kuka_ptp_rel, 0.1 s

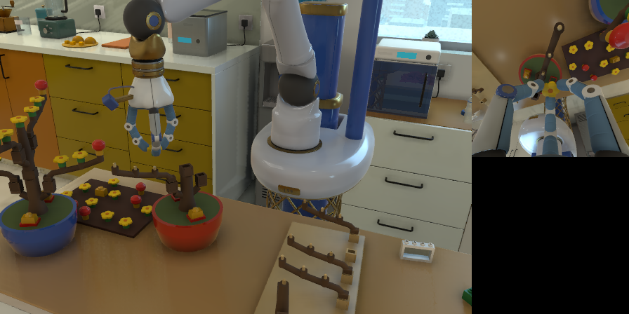R joints 7 25 -20 85 9 72 112, 514 -177 229, -1 1 -100, -77 -64 0, 23, tips 0 -20 146, 17 10 146, -16 9 146. Torso joints 503. Base. Camera 1198 289 585, -84 -35 -42, -39 92 1

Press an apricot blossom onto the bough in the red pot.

PTP_REL {A1 -0.34, A2 0.42, A3 -0.03, A4 -0.38, A5 -0.02, A6 -0.09, A7 0.88}
GRIP(8.3)
